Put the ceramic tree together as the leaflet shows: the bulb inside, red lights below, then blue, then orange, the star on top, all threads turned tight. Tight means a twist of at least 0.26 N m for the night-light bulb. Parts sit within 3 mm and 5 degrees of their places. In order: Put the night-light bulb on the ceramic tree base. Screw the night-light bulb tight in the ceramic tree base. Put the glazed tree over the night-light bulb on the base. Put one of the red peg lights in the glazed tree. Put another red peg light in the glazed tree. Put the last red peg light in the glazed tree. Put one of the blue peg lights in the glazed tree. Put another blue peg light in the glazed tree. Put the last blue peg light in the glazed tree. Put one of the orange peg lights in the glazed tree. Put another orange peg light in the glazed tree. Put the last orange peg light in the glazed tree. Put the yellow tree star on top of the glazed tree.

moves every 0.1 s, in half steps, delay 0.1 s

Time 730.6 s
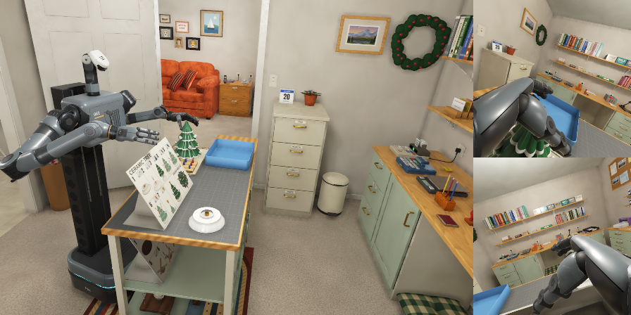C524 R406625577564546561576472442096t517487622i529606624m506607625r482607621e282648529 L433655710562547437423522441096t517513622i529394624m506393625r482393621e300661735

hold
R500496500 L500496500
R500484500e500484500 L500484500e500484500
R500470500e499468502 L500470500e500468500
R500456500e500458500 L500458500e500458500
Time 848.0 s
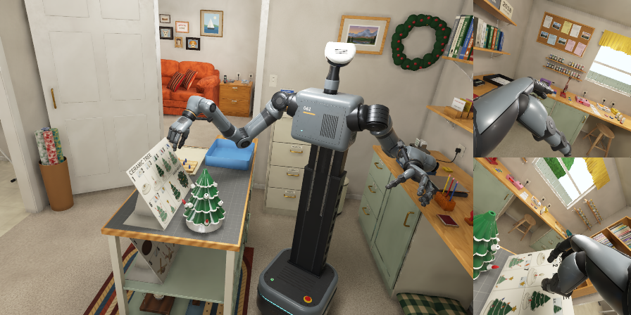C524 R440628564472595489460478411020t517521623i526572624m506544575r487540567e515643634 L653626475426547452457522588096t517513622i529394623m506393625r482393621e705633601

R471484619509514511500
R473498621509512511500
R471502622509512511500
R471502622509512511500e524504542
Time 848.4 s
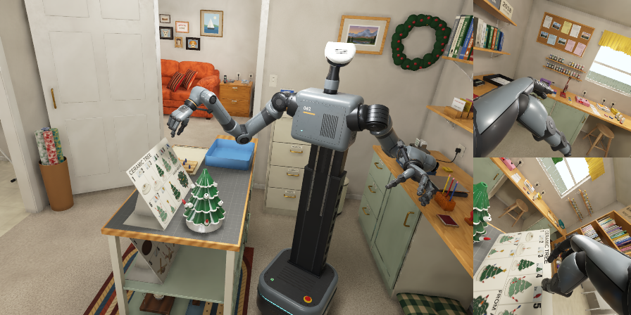C524 R434623589463593499453481414020t517521623i526572624m506544575r487540567e517642646 L653626475426547452457522588096t517513622i529394623m506393625r482393621e705633600

R473502621507514510500
R471508622509514511500
R473516621509514511500
R474536612511516513500
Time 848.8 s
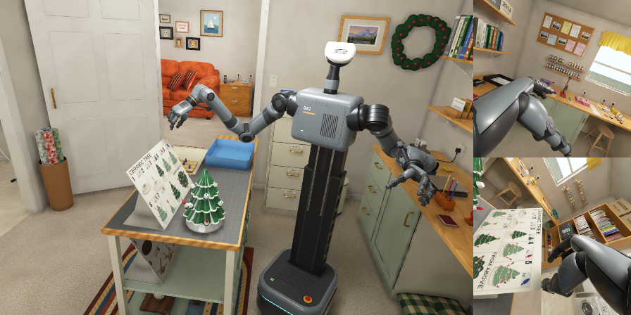C524 R428624616456589508446481418020t517521623i526572624m506544575r487540567e523643655 L653626475426547452457522588096t517513622i529394623m506393625r482393621e705633601

R477562601512518514500
R482588580512518514500
R487606562511516515500
R491618547511516515500e570542481
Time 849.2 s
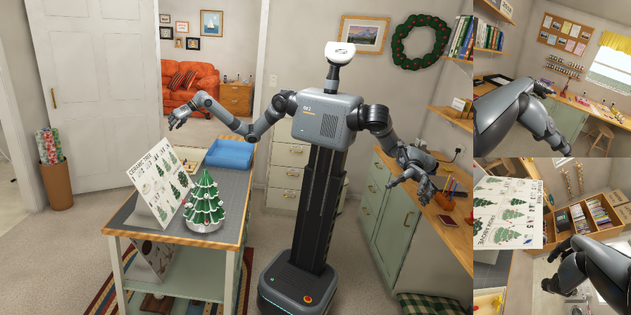C524 R423636638449584521438482424020t517521623i526572624m506544575r487540567e533647660 L653626475426547452457522588096t517513622i529394623m506393625r482393621e705633601

R492622539511516515500e564540469
R493624534511516515500e556534464
R494626533512516514500
R495614528511514513500
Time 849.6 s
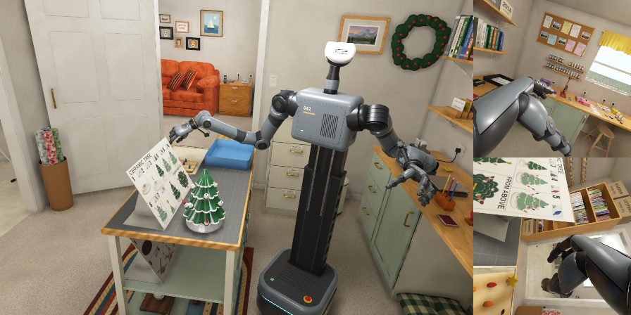C524 R420662649444576534431480430020t517521623i526572624m506544575r487540567e546655655 L653626475426547452457522588096t517513622i529394623m506393625r482393621e705633601

R495606521509512511500
R497586510
R499562502502502504500
R500532497
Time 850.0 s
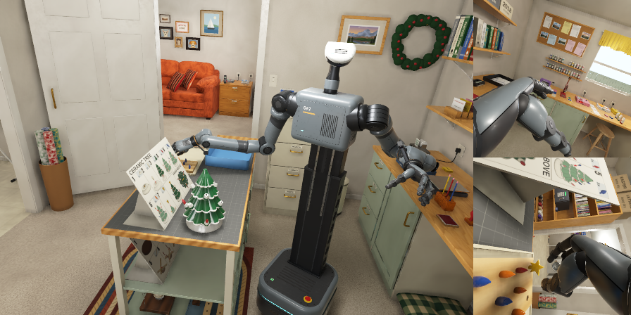C524 R419683654442569543427479435020t517521623i526572624m506544575r487540567e552659648 L653626475426547452457522588096t517513622i529394623m506393625r482393621e705633601

R500512497
hold
hold
R501518498t500503500i500499500
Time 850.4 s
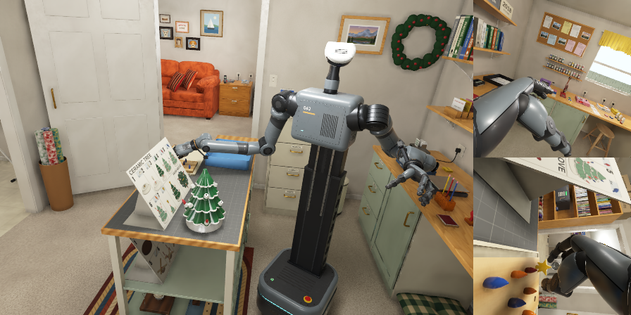C524 R419688654442569543427479435020t517521623i526572624m506544575r487540567e552659647 L653626475426547452457522588096t517513622i529394623m506393625r482393621e705633601

R501534498t500505500i500497500
R500542500
R500536500t500504500i500497500
R501528498t500504500i500497500
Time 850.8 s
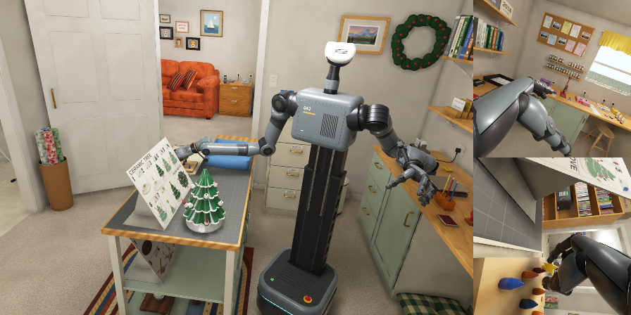C524 R419694654442569543427479435015t517525623i526569624m506544575r487540567e552659646 L653626475426547452457522588096t517513622i529394623m506393625r482393621e705633601

R501518498i500497500
R500508500t500503500i500497500
Rt500504500i500497500
Ri500497500
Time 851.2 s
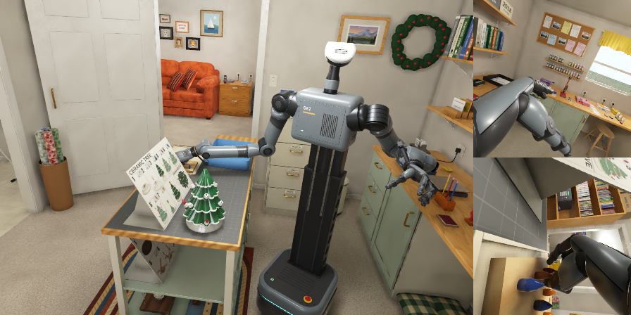C524 R419698654442569543427479435009t517529623i525566624m506544575r487540567e551659645 L653626475426547452457522588096t517513622i529394623m506393625r482393621e705633601

Rt500504500i500497500
R500500500t500504500i500497500
Rt500504500i500496500
Rt500504500
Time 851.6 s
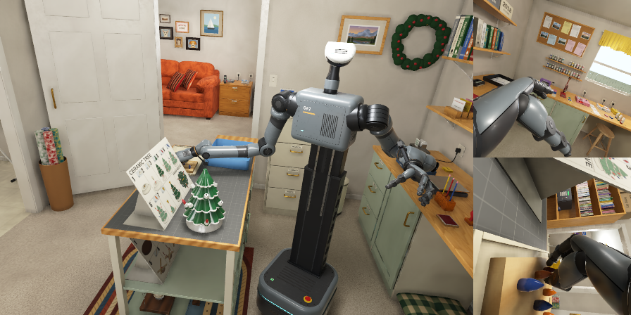C524 R419698654442569543427479435003t517534624i525562625m506544575r487540567e551659645 L653626475426547452457522588096t517513622i529394623m506393625r482393621e705633601

Rt499500500i500496500
Rt500503499i500498499
Rt501505498i500496498m500500497r500500497
Rt501506498
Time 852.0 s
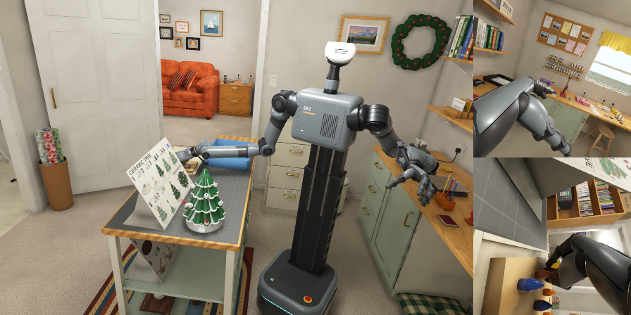C524 R419698654442569543427479435000t516535624i525560625m506544575r487540567e551659645 L653626475426547452457522588096t517513622i529394623m506393625r482393621e705633601

Ri500496499
Rt500502500i500498500m500500501r500500501
R500498500t500499500i500500501m500500502r500500502
Rt500498500i500501500m500500502r500500502
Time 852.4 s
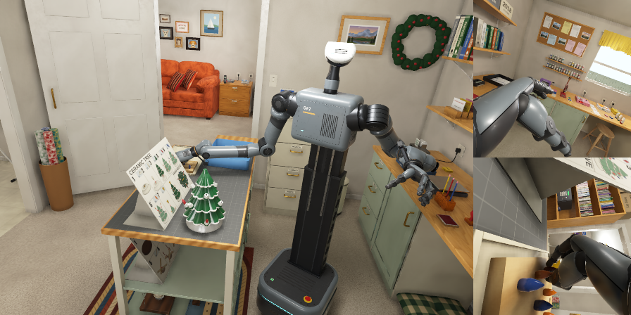C524 R419698654442569543427479435000t517536623i525560625m506544572r487540564e551659645 L653626475426547452457522588096t517513622i529394623m506393625r482393621e705633601

Rt500497500i500502499
Rt500497500i500503499
Rt500494500i500505500
Rt500489500i501510501m500500501
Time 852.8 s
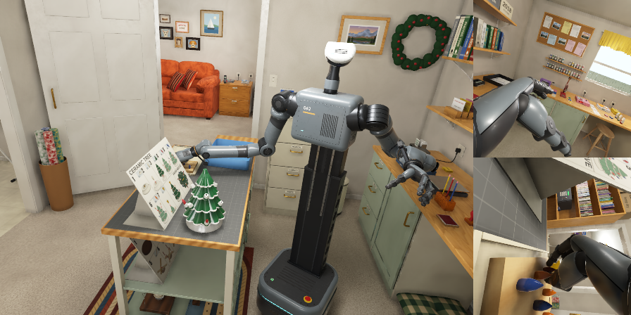C524 R419698654442569543427479435003t516533623i525562624m506544574r487540566e551659645 L653626475426547452457522588096t517513622i529394623m506393625r482393621e705633601

R500496500i501507500r500500501
R500476500i500504500
R500452500e503500502
R500434500
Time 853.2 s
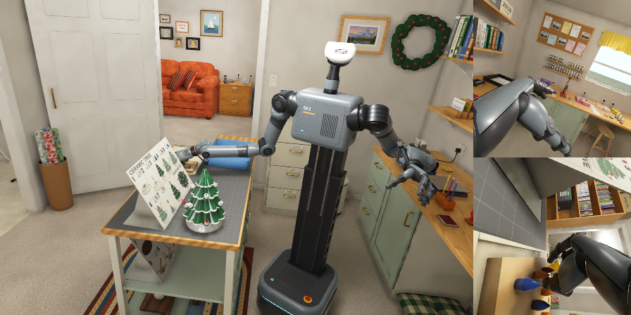C524 R419696654442569543427479435018t516523623i526571624m506544575r487540567e552659646 L653626475426547452457522588096t517513622i529394623m506393625r482393621e705633601

R500430500t501499500
R500466500
R500516500
R500532500
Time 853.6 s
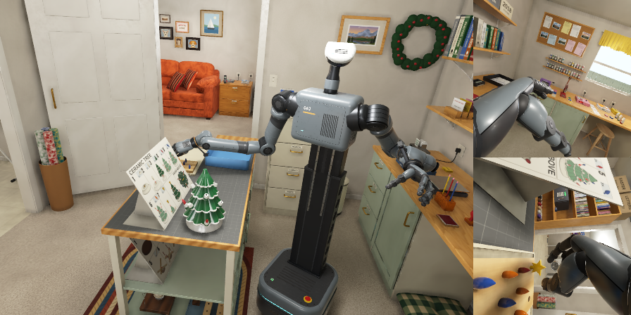C524 R419684654441569543427479435019t517522623i526571625m506544575r487540567e552659647 L653626475426547452457522588096t517513622i529394623m506393625r482393621e705633601

R500516500
hold
hold
hold
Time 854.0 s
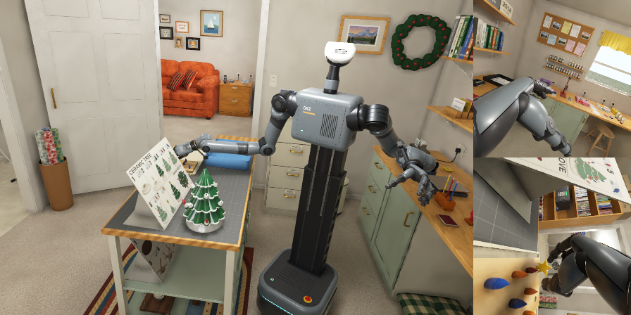C524 R419688654442569543427479435019t517522623i526571625m506544575r487540567e552659647 L653626475426547452457522588096t517513622i529394623m506393625r482393621e705633601

hold
R499518502t500504500i500497500
R499534502i500496500
R497538500t500504500i500496500
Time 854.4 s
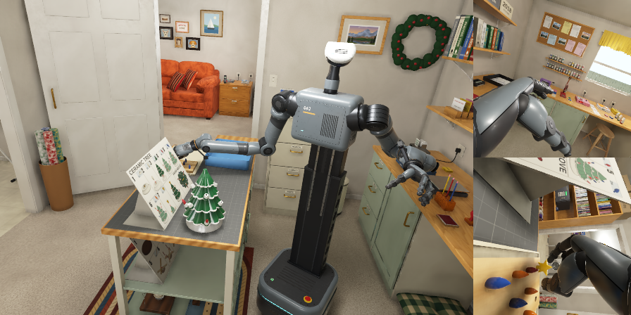C524 R419689654442569543427479435018t517523623i526570625m506544575r487540567e552659646 L653626475426547452457522588096t517513622i529394623m506393625r482393621e705633601

R498534499t500503500i500496500
R500526500t500503500i500496500
R500516500t500503500i500496500
R500508500t500503500i500496500
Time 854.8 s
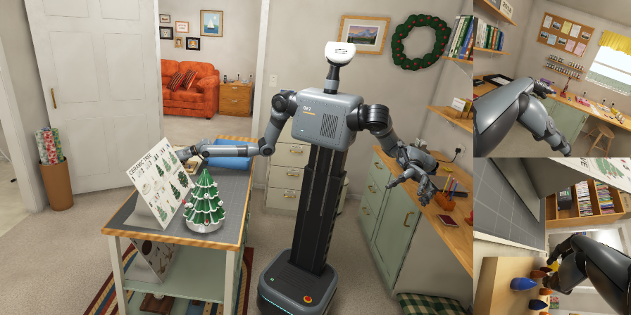C524 R419697654442569543427479435011t517527623i525565625m506544575r487540567e551659645 L653626475426547452457522588096t517513622i529394623m506393625r482393621e705633601

Rt500503500i500496500
Rt500503500i500496500
Rt500504500i500496500
Rt499504500i499496500
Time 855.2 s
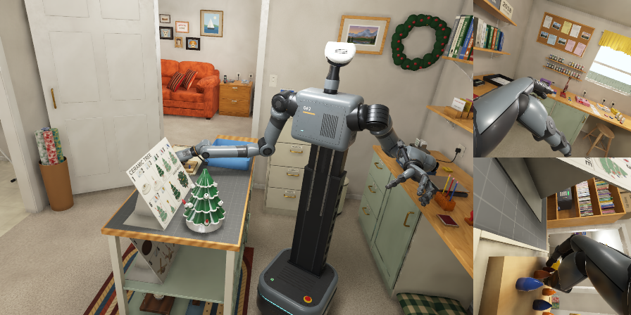C524 R418698654442569543427479435005t517531623i525560625m506544575r487540567e551659645 L653626475426547452457522588096t517513622i529394623m506393625r482393621e705633601

Rt499504500i499495500
Rt500501499i500498499
Rt501505498i499494497m500500497r500500497
hold
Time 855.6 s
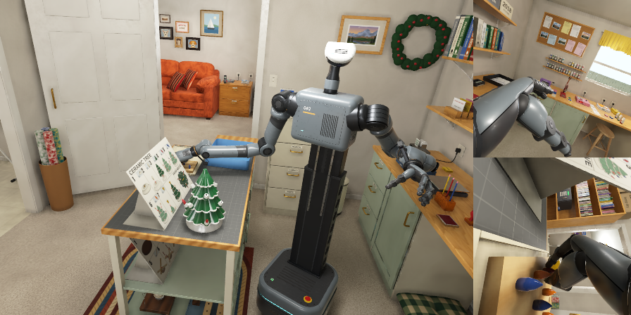C524 R419698654442569543427479435001t516533624i524557625m506544575r487540567e551659645 L653626475426547452457522588096t517513622i529394623m506393625r482393621e705633601

Rt501507498m500500497r500500497
R500496500m500500497r500500497
R500476500m500500497r500500497
R507454497500498500500t502506499m500500497r500500497
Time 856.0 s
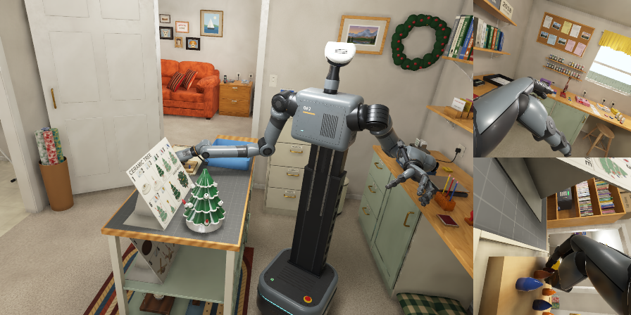C524 R418697654442569543427479435000t516534623i524557624m506544571r487540563e551659645 L653626475426547452457522588096t517513622i529394623m506393625r482393621e705633601

R533444482500488503500
R564444462501478508500i499494498m500500497r500501498
R592454450503468512500e598486563
R609466440503460512500e606470579
